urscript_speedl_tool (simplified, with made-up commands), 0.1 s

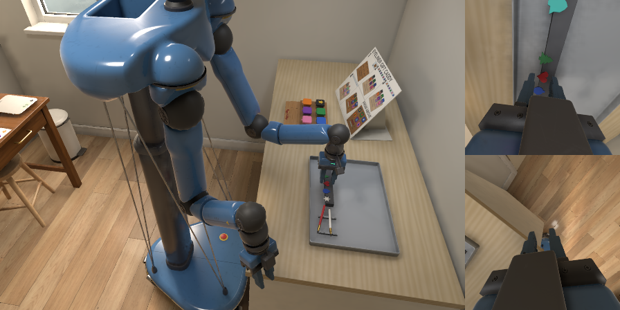R 76 880 463, 18 96 -22, -76 0 -65, 28. L 356 951 908, 0 100 0, 99 0 -16, 32. Base. Camera 1840, -1 67 74, 100 1 0

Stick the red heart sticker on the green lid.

right: speedl(in_tool([0.000, 0.000, 0.000, 0.00, 0.00, 0.00]), a=5)
right: rq_move(180)
left: speedl(in_tool([-0.003, 0.000, 0.055, 0.01, 0.01, -0.09]), a=5)
left: rq_move(168)
set_base([0.000, 0.000, 0.00])
